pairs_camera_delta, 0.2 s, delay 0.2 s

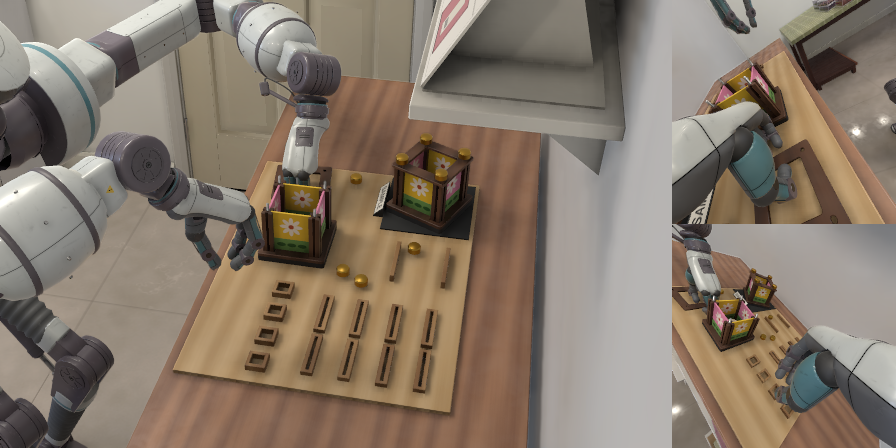R -177 52 1451, 0 77 64, 97 -17 20, 11, tips 21 42 153, 33 74 154, 9 74 154. L -76 -50 1839, -2 76 65, 6 -65 76, 18, tips 24 -31 133, 26 -85 133, 9 -54 93. Base. Camera 1114, 0 -78 -62

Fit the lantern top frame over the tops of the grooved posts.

R: position x=+0 y=+0 z=+0 grip=-1 thumb thumb_x=+0 thumb_y=-1 thumb_z=+0 index index_x=+0 index_y=+0 index_z=+0 middle middle_x=+0 middle_y=-1 middle_z=+0 | L: position x=+0 y=+2 z=+3 rotation rx=+0.3 ry=+0.1 rz=+0.1 grip=-8 thumb thumb_x=+0 thumb_y=-5 thumb_z=+0 index index_x=+0 index_y=+6 index_z=+2 middle middle_x=+0 middle_y=+0 middle_z=+0 | base forward=+0 left=+0 turn_left=+0.0
